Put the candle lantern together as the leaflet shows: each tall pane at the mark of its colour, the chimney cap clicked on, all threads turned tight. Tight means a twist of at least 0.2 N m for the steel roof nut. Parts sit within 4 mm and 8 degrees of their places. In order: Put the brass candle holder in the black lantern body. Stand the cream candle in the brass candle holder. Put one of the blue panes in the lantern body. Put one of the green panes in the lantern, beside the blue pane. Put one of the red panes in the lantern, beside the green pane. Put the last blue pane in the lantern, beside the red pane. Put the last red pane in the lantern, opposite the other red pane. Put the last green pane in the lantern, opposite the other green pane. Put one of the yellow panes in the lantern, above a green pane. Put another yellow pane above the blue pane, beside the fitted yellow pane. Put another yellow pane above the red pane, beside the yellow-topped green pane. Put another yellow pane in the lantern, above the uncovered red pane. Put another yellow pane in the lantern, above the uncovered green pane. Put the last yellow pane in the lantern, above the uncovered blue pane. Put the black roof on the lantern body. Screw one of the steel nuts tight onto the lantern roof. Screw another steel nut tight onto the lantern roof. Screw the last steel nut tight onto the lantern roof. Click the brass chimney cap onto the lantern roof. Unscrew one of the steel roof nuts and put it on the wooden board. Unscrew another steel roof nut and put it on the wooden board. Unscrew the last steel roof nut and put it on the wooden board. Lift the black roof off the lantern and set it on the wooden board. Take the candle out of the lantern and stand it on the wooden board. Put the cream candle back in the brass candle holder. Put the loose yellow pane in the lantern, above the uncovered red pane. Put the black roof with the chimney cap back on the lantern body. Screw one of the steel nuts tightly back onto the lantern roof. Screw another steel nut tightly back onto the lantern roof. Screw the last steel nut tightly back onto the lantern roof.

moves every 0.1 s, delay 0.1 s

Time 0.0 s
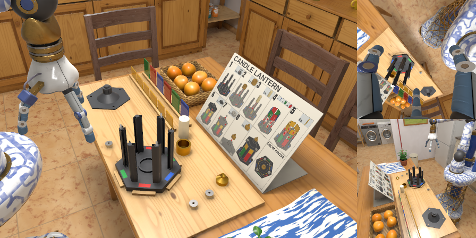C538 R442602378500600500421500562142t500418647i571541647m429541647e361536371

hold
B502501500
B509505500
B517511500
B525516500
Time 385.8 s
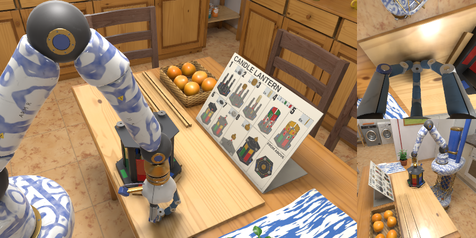C538 R492685381504600503531496595019t500483645i516509645m485509646e453551368

Rt501508497i473489483
Rt501508496i474489483
Rt501508496
Rt501505498i478491487m517498492
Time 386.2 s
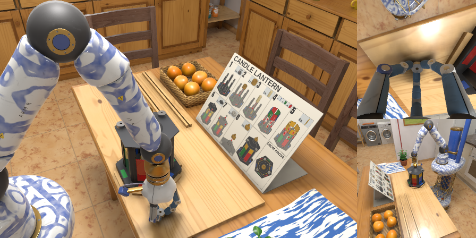C538 R492685381503600503531496595019t500483645i516509645m485509646e453551368

Rt501505498i477491486
Rt501505498i475490485m518498492
Rt501504498i481492490m512497495
Rt500501500i494498498m504499499
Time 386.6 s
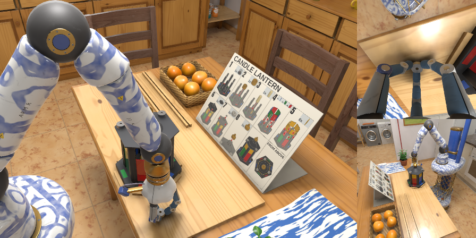C538 R492685381503600503531496595019t500483645i516509645m485509646e453551368

R501499500t500499500i501500500m500501500
Rt500499500i501501500m499501500
R500500500t500498500i501501500m499502500
hold
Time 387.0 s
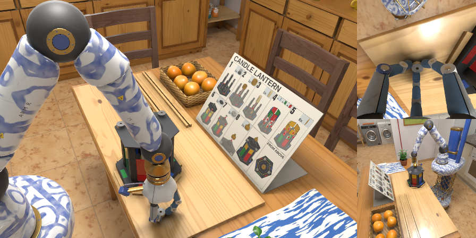C538 R492685381503600503531496595023t500482645i518510646m483509646e453551368

Ri500500499m500501499
hold
hold
hold
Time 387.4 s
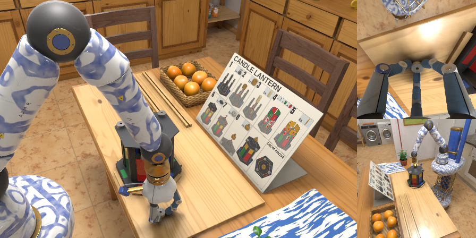C538 R492685381503600503531496595025t500480645i518510645m483510645e453551368

hold
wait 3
R500498500
R500493500
R500485500t500497501i501501501m498501501
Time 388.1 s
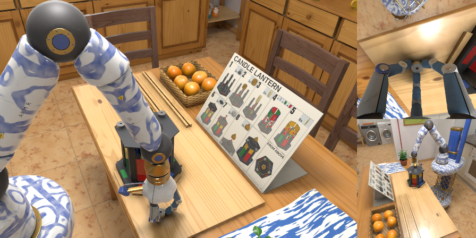C538 R492684381503600503531496595025t500480645i518510645m483510645e452551368

R500473500i501501502
R500462500t500498501
R501454501
R501450501
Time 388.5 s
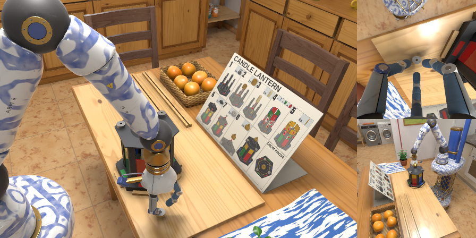C538 R492673381504600503531496595028t500478646i519511647m481511646e444545366

R501448503500504501500
R501449506500510501500
R501451514500519501500
R501454521500527501500
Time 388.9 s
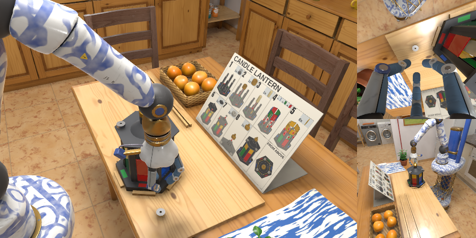C538 R492650383504600503538496593029t500478646i519511647m481511646e430538360

R501458529500533501500
R500461534500536501500
R500463538500537501500
R500465540500537501500
